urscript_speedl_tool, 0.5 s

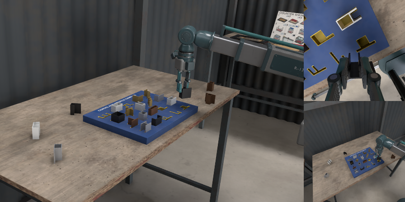R 163 493 1470, 1 100 1, 88 -1 47, 20. Base. Camera 1465, 2 36 93, 100 -6 0

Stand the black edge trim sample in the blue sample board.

speedl(in_tool([-0.088, -0.204, 0.060, 0.00, 0.01, -0.77]), a=5)
rq_move(255)
set_base([0.000, 0.000, 0.000])
